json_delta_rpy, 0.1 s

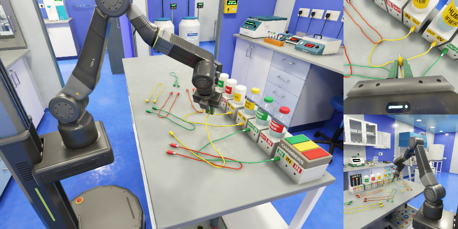R 602 -208 94, 39 25 -88, 53 -85 0, 13. Base. Camera 125 -812 547, 37 77 -53, 90 -44 -2

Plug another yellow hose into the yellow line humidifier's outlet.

{"arm": {"position": {"x": 14.3, "y": -4.8, "z": -0.1}, "rotation": {"roll": 0.2, "pitch": 0.0, "yaw": -7.6}, "grip": 0.00}}
